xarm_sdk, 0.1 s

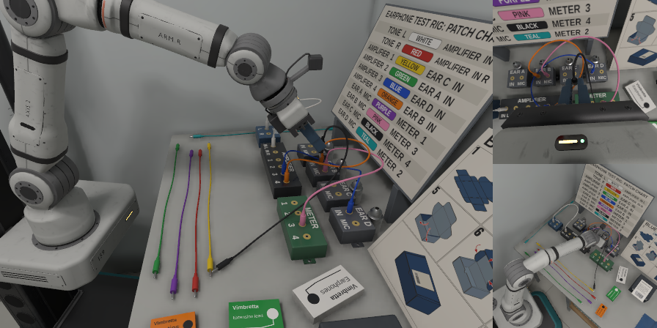R 697 46 979, 61 15 -78, 25 -97 2, 10. Camera 640 -533 1281, -14 84 -53, 99 15 -1
arm.set_servo_cartesian([696.9, 45.6, 979.4, 178.7, -39.0, 15.5])
arm.set_gripper_position(79)

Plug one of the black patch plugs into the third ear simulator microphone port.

arm.set_servo_cartesian([735.4, 56.8, 955.0, 178.8, -39.2, 15.5])
arm.set_gripper_position(1)
